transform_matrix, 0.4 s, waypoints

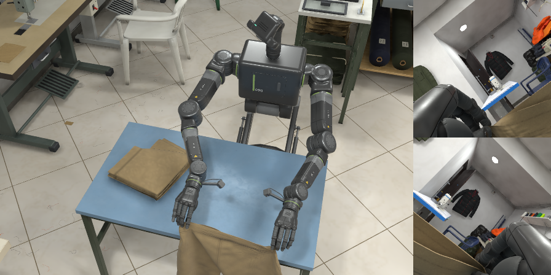R 871 -164 156, 74 -3 -67, 67 6 74, 0, tips 16 39 124, 22 52 126, 3 47 125, -12 47 122, -28 87 110. L 875 169 157, 73 -7 -67, -67 7 -74, 0, tips 18 -49 120, 21 -62 126, 4 -53 124, -12 -51 122, -28 -53 109. Base. Camera 1802 186 1565, -69 -20 -70, -27 96 -1
right matrix: -0.015 0.674 0.739 0.871 0.998 0.056 -0.031 -0.164 -0.062 0.737 -0.673 0.156; gripper: 0.000; thumb: 0.016 0.039 0.124; index: 0.022 0.052 0.126; middle: 0.003 0.047 0.125; ring: -0.012 0.047 0.122; little: -0.028 0.087 0.110
left matrix: -0.103 -0.671 0.734 0.875 -0.995 0.071 -0.075 0.169 -0.002 -0.738 -0.675 0.157; gripper: 0.000; thumb: 0.018 -0.049 0.120; index: 0.021 -0.062 0.126; middle: 0.004 -0.053 0.124; ring: -0.012 -0.051 0.122; little: -0.028 -0.053 0.109
base: 0.000 0.000 0.000

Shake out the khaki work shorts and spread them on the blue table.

right matrix: -0.014 0.722 0.692 0.853 0.998 0.054 -0.036 -0.167 -0.063 0.690 -0.721 0.125; thumb: 0.022 0.081 0.097; index: 0.018 0.024 0.111; middle: 0.006 0.034 0.117; ring: -0.012 0.048 0.122; little: -0.028 0.088 0.109
left matrix: -0.099 -0.720 0.687 0.857 -0.995 0.072 -0.067 0.171 -0.001 -0.691 -0.723 0.126; thumb: 0.021 -0.080 0.100; index: 0.020 -0.033 0.113; middle: 0.005 -0.044 0.119
